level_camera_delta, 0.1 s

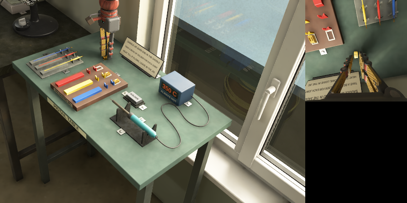R -101 853 1284, 0 100 0, -55 0 84, 22. Base. Camera 882, 7 65 76, 99 -10 0

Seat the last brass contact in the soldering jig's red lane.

R500505500501500500500 B500500500
